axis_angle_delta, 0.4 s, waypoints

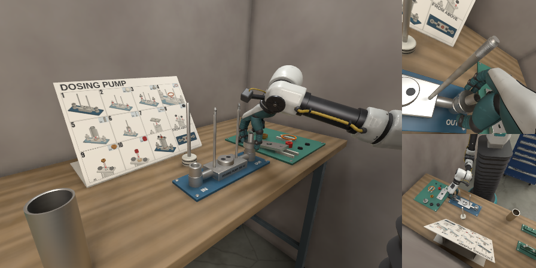R 443 -344 889, -1 0 -100, 75 -66 0, 48, tips 16 15 124, 24 78 126, 6 78 126, -10 41 60, -22 41 53. Base. Camera 305 280 1133, 43 -84 -33, -89 -45 -1

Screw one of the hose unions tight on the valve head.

rotation: 0.00 -0.01 1.00 51.4; gripper: 4.5; thumb: 0.0 0.1 0.0; index: 0.0 0.0 0.0; middle: 0.0 -0.1 0.0; ring: 0.0 -0.2 0.5; little: 0.0 -0.1 0.4
base: -0.1 0.0 0.0
